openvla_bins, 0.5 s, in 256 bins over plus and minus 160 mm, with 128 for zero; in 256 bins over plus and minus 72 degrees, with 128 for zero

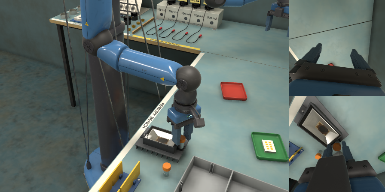R 121 135 931, 0 82 57, 86 -29 42, 34. L 620 -302 1327, 5 82 56, 65 40 -65, 94. Base. Camera 712, 0 -82 -57

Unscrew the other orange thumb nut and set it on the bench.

128 128 128 128 214 188 93 128 128 128 128 128 128 255 128 128 128
